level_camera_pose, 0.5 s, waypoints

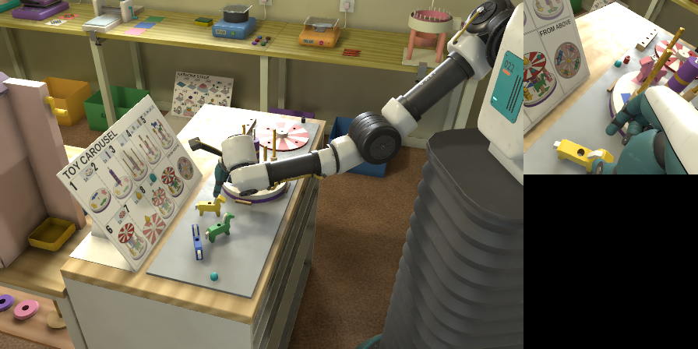R -117 746 988, -31 95 2, 7 0 100, 17, tips 15 24 124, 15 70 125, 7 43 74, -10 40 66, -21 39 60. Base. Camera 1652, 0 58 81, 100 0 0
R471686497469595502507500600017t500500500i500500500m500500500r500500500l500500500 B500500500

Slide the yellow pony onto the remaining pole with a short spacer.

R470696497
